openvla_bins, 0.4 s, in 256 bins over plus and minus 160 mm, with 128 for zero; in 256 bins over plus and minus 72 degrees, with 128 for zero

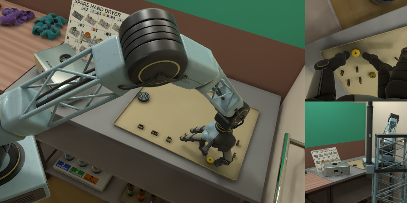R 225 211 1129, -9 69 72, -69 -57 46, 36, tips 0 -31 176, 30 125 157, 0 28 178, -30 124 157. Base. Camera 1823, 9 -69 -72

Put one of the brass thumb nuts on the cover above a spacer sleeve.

128 133 133 128 128 128 57 128 130 128 128 128 128 128 127 128 128 128 128 128 128 128
